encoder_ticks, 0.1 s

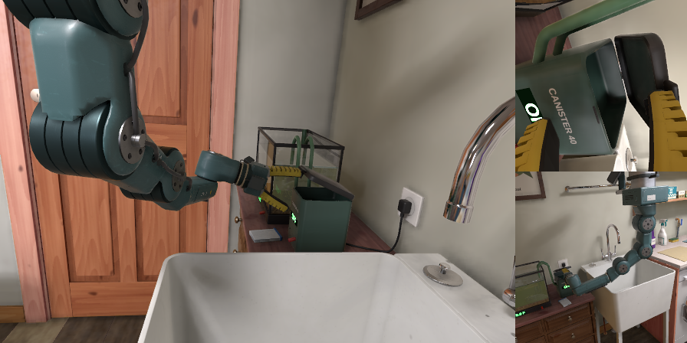R joints -74 3 44 28 -78 -72 11, 351 412 166, 96 -1 -27, 27 -1 96, 79. Torso joints 561. Base. Camera 143 -360 426, 13 96 -26, 99 -12 7
1201,2079,2552,2368,1163,1233,2173,79,561,0,0,2048

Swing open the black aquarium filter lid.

1212,2051,2660,2408,1307,1211,2016,79,561,0,0,2048
